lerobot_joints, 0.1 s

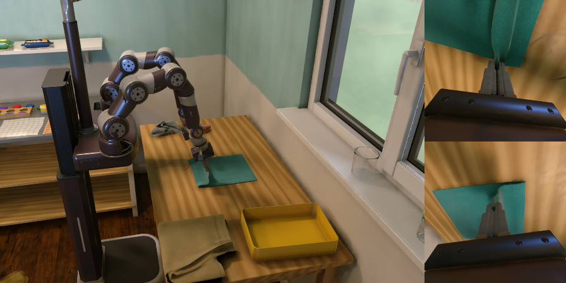R joints -13 36 31 101 5 -3 -82, 458 -97 99, 27 6 -96, -96 1 -27, 3. L joints -9 35 37 97 -4 -5 102, 453 129 81, 27 -5 -96, -96 -1 -27, 6. Torso joints 738. Base. Camera 124 -1555 1074, 21 85 -49, 97 -23 1
{"right_j1.pos": -13.2, "right_j2.pos": 35.7, "right_j3.pos": 31.0, "right_j4.pos": 100.7, "right_j5.pos": 4.6, "right_j6.pos": -3.3, "right_j7.pos": -81.5, "right_grip.pos": 3, "left_j1.pos": -8.6, "left_j2.pos": 35.0, "left_j3.pos": 37.3, "left_j4.pos": 97.3, "left_j5.pos": -3.7, "left_j6.pos": -5.4, "left_j7.pos": 102.3, "left_grip.pos": 6, "t1.pos": 738.4, "forward.pos": 0.0, "left.pos": 0.0, "turn_left.pos": 0.0}

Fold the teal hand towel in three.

{"right_j1.pos": -12.8, "right_j2.pos": 38.2, "right_j3.pos": 32.3, "right_j4.pos": 93.7, "right_j5.pos": 0.7, "right_j6.pos": 3.1, "right_j7.pos": -78.0, "right_grip.pos": 3, "left_j1.pos": -8.4, "left_j2.pos": 43.5, "left_j3.pos": 26.5, "left_j4.pos": 99.2, "left_j5.pos": -7.9, "left_j6.pos": -2.0, "left_j7.pos": 106.5, "left_grip.pos": 8, "t1.pos": 743.8, "forward.pos": 0.1, "left.pos": 0.1, "turn_left.pos": 0.0}
